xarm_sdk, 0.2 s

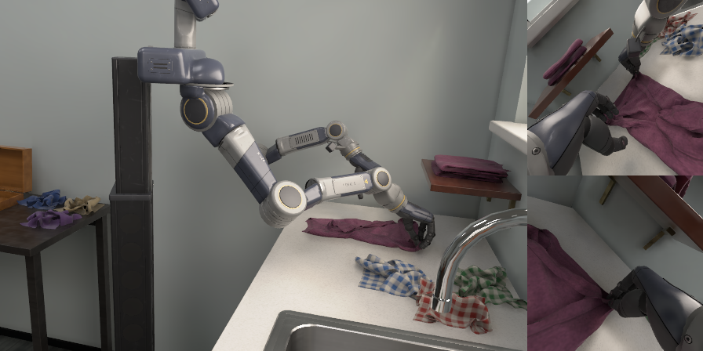R 689 -235 943, 20 -3 -98, 97 -11 20, 0, tips 14 43 124, 22 49 125, 3 48 126, -12 47 121, -28 49 109. L 622 -16 1012, 10 -9 -99, -69 71 -14, 44, tips 15 -17 125, 21 -76 125, 4 -76 126, -13 -76 122, -27 -79 109. Base. Camera 12 -1367 1442, 18 95 -25, 98 -18 5
right.set_servo_cartesian([688.5, -235.4, 943.1, 168.2, 0.4, 83.7])
right.set_gripper_position(0)
right.move_thumb(14.2, 43.3, 124.0)
right.move_index(22.0, 48.6, 125.1)
right.move_middle(3.4, 48.3, 126.4)
right.move_ring(-12.3, 47.2, 121.2)
right.move_little(-27.8, 49.1, 109.2)
left.set_servo_cartesian([622.5, -16.4, 1012.3, -172.0, 0.5, -135.7])
left.set_gripper_position(390)
left.move_thumb(15.3, -17.1, 124.8)
left.move_index(21.0, -75.9, 125.2)
left.move_middle(4.0, -76.4, 125.6)
left.move_ring(-12.6, -76.4, 121.7)
left.move_little(-27.3, -78.5, 109.1)
base.move(0.0, 0.0, 0.0)

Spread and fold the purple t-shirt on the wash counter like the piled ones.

right.set_servo_cartesian([688.6, -235.4, 943.2, 168.2, 0.4, 83.7])
right.move_thumb(20.4, 81.3, 101.3)
right.move_index(17.8, 26.1, 113.2)
right.move_middle(5.5, 35.8, 119.2)
right.move_ring(-12.3, 47.6, 121.1)
right.move_little(-27.6, 49.3, 109.2)
left.set_servo_cartesian([580.9, -18.8, 1012.6, -174.5, 0.0, -137.0])
left.set_gripper_position(391)
left.move_thumb(15.2, -17.2, 124.8)
left.move_ring(-12.6, -76.6, 121.7)
left.move_little(-27.2, -78.6, 109.0)
base.move(-0.1, 0.0, 0.0)
